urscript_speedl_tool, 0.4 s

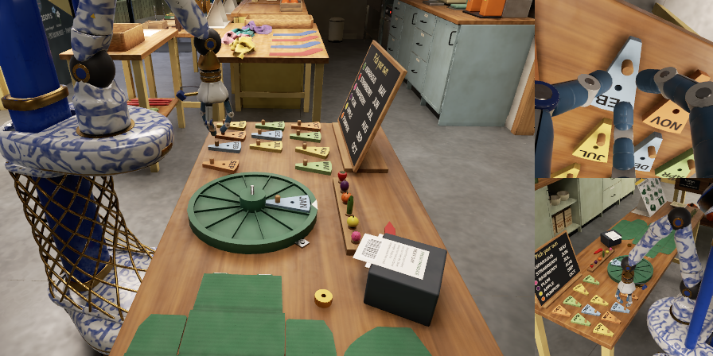R -158 457 1096, 2 100 -1, 18 0 98, 24, tips 0 -20 146, 18 10 147, -18 10 147. Base. Camera 527, 0 50 87, 100 0 0

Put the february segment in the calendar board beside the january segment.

speedl(in_tool([0.007, 0.008, 0.023, 0.00, 0.02, 0.00]), a=5)
rq_move(212)
set_thumb([0.000, 0.000, 0.000])
set_index([0.000, 0.000, 0.000])
set_middle([0.000, 0.000, 0.000])
set_base([0.000, 0.000, 0.000])
